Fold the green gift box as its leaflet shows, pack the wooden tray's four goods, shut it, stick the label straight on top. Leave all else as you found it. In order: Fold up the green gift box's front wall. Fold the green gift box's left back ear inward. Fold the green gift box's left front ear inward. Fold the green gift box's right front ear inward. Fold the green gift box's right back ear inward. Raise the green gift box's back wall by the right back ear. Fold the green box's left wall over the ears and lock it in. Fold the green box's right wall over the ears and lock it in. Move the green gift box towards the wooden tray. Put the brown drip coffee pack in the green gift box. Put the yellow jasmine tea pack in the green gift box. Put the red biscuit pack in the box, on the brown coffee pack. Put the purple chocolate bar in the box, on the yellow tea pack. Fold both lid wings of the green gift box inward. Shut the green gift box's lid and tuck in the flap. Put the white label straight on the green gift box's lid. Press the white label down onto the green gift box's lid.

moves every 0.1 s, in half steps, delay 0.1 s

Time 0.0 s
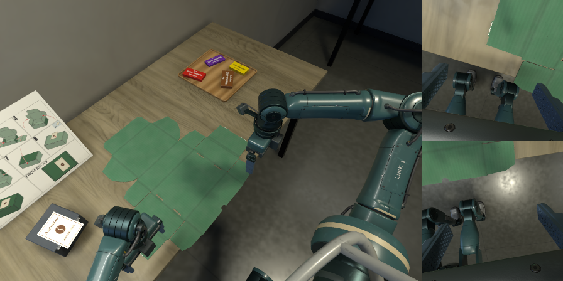C554 R531663353501600500557500582110e606610345 L452686293500600500557500582110e441640218

hold
R500496500 L500496500
R500486500e500486500 L500486500e500486500
R500472500e500472500 L500472500e500472500
R500460500e500460500 L500460500e500460500
R500452500e500456498 L500452500e500454500
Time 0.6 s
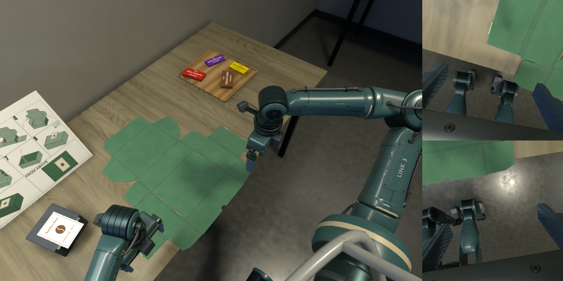C554 R531660353501600500557500582110e606607345 L452683293500600500557500582110e441637218

R500448500e500454498 L500448500e502452500
R500452500e500456498 L500452500e500456500
R500456500e500458500 L500458500e500460500
R500460500e500458500 L500460500e500460500
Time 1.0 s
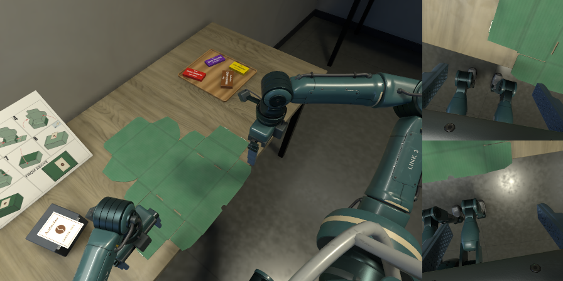C554 R531650352501600500557500582110e606598345 L452673293500600500557500582110e441627219

R500458500e500458500 L500458500e500458500
R500462500e500460500 L500460500e500460500
R500462500e500460500 L500462500e500460500
R500462500e500460502 L500462500e500460500
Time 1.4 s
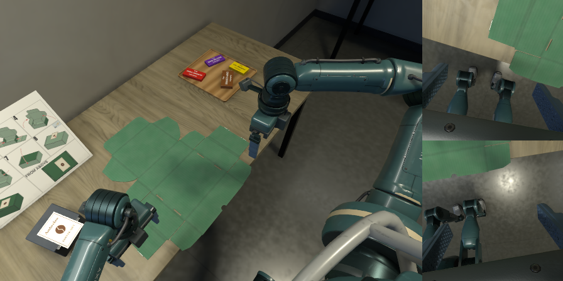C554 R531641352501600500557500582110e606589345 L452664293500600500557500582110e441619219

R500458500e500458502 L500460500e500458500
R500454500e500456500 L500454500e500456500
R500458500e500458500 L500458500e500458500
R500462500e500460500 L500462500e500460500
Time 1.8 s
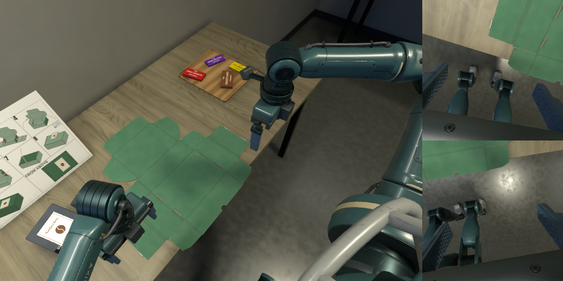C554 R531632353501600500557500582110e606580345 L452655293500600500557500582110e441610219

R500472500e500462502 L500472500e498464498
R500484500e500474502 L500484500e498476498
hold
hold
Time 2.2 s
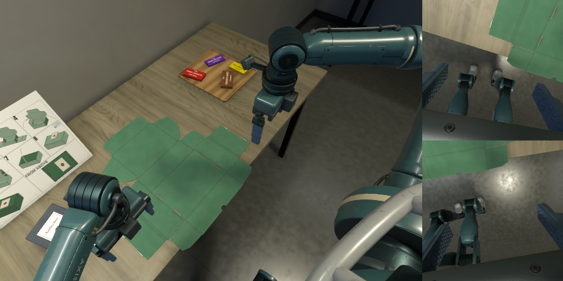C554 R531626352501600500557499582110e606572345 L452649293500600500557500582110e441603218

hold
L500496500
hold
B501499500
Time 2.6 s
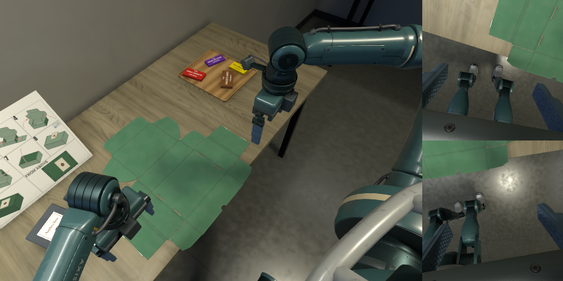C554 R531626353501600500557500582110e606573345 L452649293500600500557500582110e441603218

B502495499
B505489497
B508483496
B511478495
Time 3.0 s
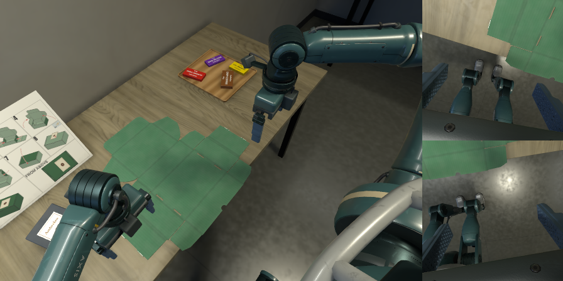C554 R532626354501600500557499582110e607572347 L453649295500600500557500582110e441603221

B513474494
B514470493
B515467493
B517464492
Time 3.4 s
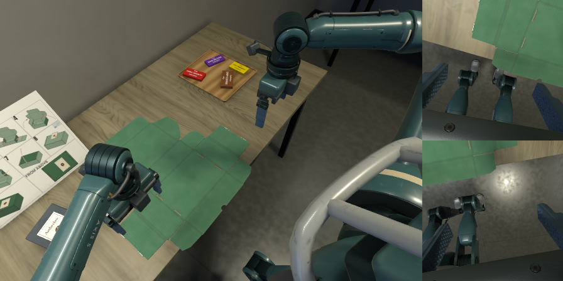C554 R536626367501600500558499581110e610572358 L456649308500600500558500581110e442603234

B518463492
B518462491
B518463491
B517464492
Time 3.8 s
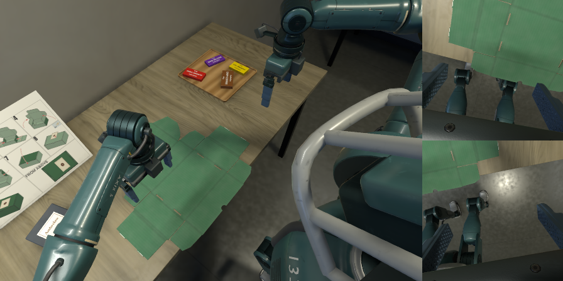C554 R542626384501600500560500580110e616572373 L460649328500600500560500580110e445603254

B516466493
B514469493
B513473493
B511478495
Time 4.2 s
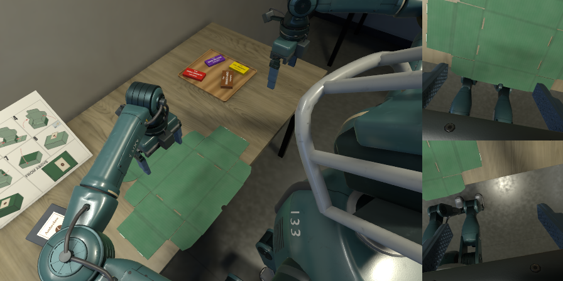C554 R548626400501600500562500578110e622572388 L465649346500600500562500579110e449603272

B509482496
B506488497
B503494498
hold
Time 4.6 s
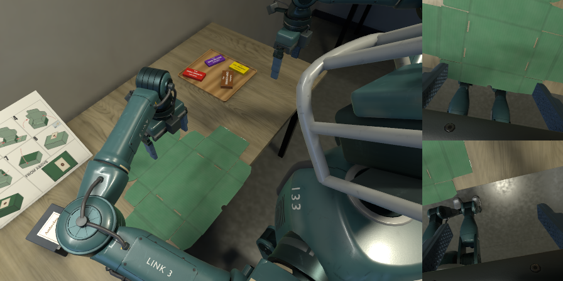C554 R551626409501600500563500578110e625572395 L468649356500600500563500578110e450603283

hold
hold
hold
hold
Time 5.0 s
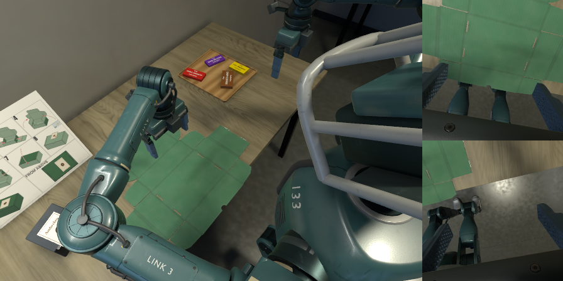C554 R552626409501600500563500577110e625572396 L468649356500600500563500578110e450603283

R516504495503494492496 L506510474487482477500
R531510490503486484493 L513522449477462454494
R539512488503484480500 L516526439472452442500
R539510490503486482496 L518522443471452444494
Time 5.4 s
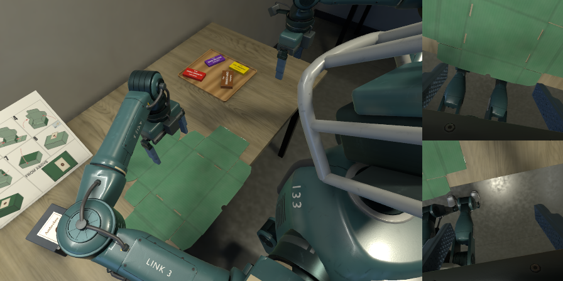C554 R555627408506600501559495580103e626572395 L469651351516598493552498585107e449606281

R541510491501488484500 L521518451471452444500
R541510493499492488496 L523514459471452444497
R539508492497494492500 L520510469471450446500
R539510492494496496495 L518510475469448448497
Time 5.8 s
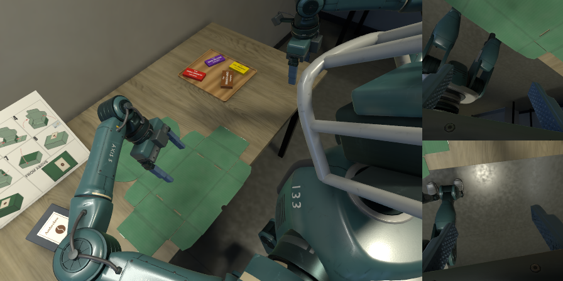C554 R563629406517599503552488585095e628574395 L474655341557581487519502598098e445617272

R534512494492498499500 L517508483469448452500
R530512494490498503496e532534498 L515508491467446454496e493536451
R526514494488500505500e533530492 L512508497465446454500
R521518491488500507496e531532492 L508508503463446454496
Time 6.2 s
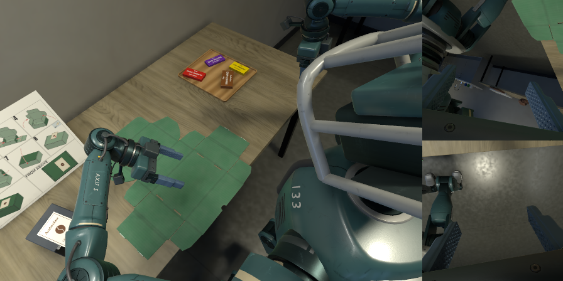C554 R571632405517598498550493587086e635581395 L477656337585553500485524596091e444626262

R513522491485500509500e527526492 L505508508461448455500
R507522490485500513495e525518488 L503508512459448457497
R501524490485498515500e521520491 L503508516459450459500
R495526490485496515496 L499508518457450459496
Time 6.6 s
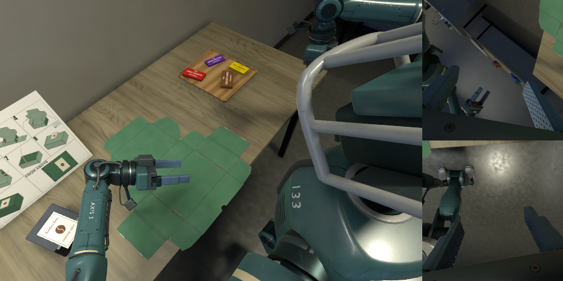C554 R574636404510599488550506586077e641587393 L478658338593527524465558574084e445633252

R487530489483496515500 L497510520455452457500
R479530489483494515495 L495510522455452457497
R473530486485492513500 L492510524455454457500
R465532484485490513496 L490510523453456455496
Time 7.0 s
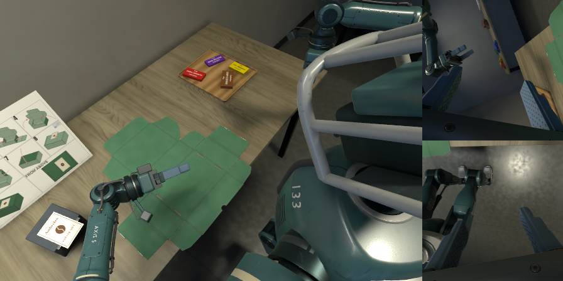C554 R572642401499597476546522586068e643592393 L478660343586511550467587537077e446637243

R457534483485488513500 L488510525453456453500
R453532481487488511495 L488510523455458453497e502492472
R453528481491486509500e457630545 L489510519461464457500
R453524483494486508500e441646540 L491510517464468464500
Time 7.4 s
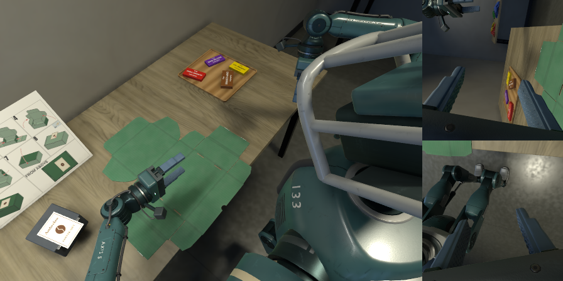C554 R563649398493594466536534587059e639605400 L476662348569506572494600497070e447637236

R449522483496486506496e432624532 L491510517464468464496
R442526474500482504500e422590527 L489510515461464457500
R432528468504478502493e414564527 L487512515459462453494
R424530465508476501500e406538528 L487514513457460449500
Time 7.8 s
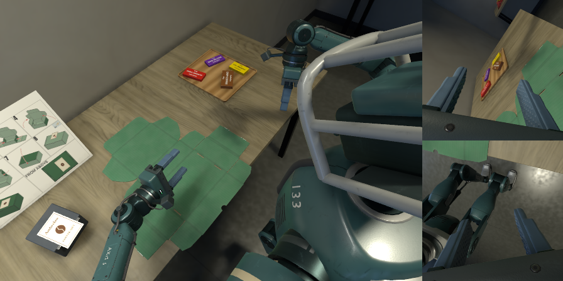C554 R553654394494592462524538589055e626631407 L474664351552510585526593473066e447635233

R422530465512474501500e406516526 L489518511455458449500
R424532463516474499500e406500524 L490518507455458449500
R424532461522474499500e403492520 L490518505457458451500
R424536463530474500500e397486513 L490522501457456451500
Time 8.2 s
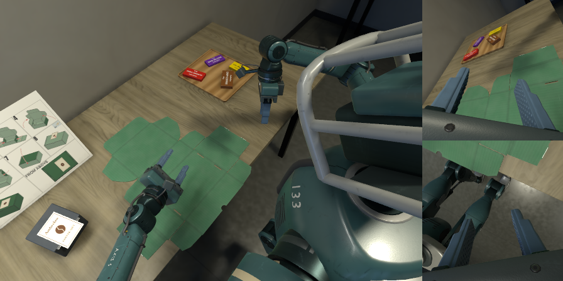C554 R537661386501595469507531595048e605636413 L471668354532524592566564461060e446629232

R424538465536474502500e399474510 L492524497455454453500
R428542469542476505500e400472502 L493526492455454455500
R430544471546476509500e400480492 L493528490455454457500
R432546474549474513500e405484486 L491530485455452459500
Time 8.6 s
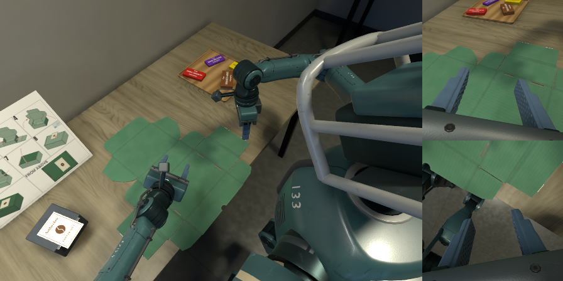C554 R521669380504600495489506599048e583631415 L470673353513545588593524473060e444622235

R435550478553472519500e413494478 L491530481452450463500e493466540
R441552480554470526500 L491532477450450467500e493464546
R447552479550468531500 L491528477450450471500
R458556471542462535500 L489528477450450475500
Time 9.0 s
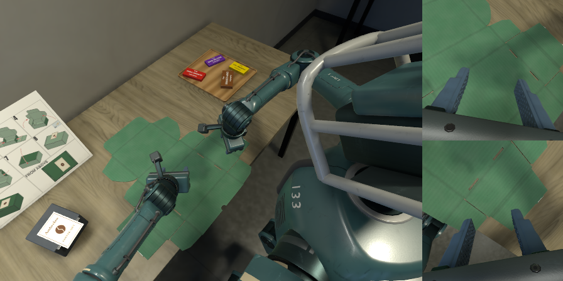C554 R507680375490594532472466590048e565630410 L468679349501571570600493506060e443616243

R468556464536458536500 L489524479451450479500
R487556451526452536500 L493520484453454481500
R504554440516450533500 L497514488457456483500
R522548433504452528500 L501510492463462486500e508484561
